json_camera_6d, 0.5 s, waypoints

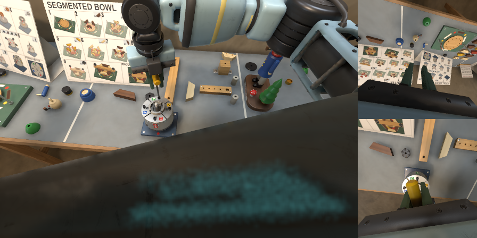R -68 -108 478, 0 50 87, 96 -23 13, 18. L -476 -98 317, -14 -8 99, -98 -14 -15, 21. Base. Head -15 60. Camera 541, 0 -50 -87
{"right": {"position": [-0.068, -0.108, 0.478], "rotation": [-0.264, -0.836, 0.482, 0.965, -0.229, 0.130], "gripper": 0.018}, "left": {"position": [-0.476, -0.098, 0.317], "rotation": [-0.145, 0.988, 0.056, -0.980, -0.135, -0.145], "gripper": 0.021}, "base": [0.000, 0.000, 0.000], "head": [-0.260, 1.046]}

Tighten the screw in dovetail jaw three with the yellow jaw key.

{"right": {"position": [-0.068, -0.106, 0.481], "rotation": [-0.873, -0.420, 0.247, 0.487, -0.756, 0.437], "gripper": 0.000}, "left": {"position": [-0.476, -0.097, 0.318], "rotation": [-0.144, 0.988, 0.055, -0.980, -0.135, -0.145], "gripper": 0.021}, "base": [0.000, 0.000, 0.000], "head": [-0.260, 1.046]}
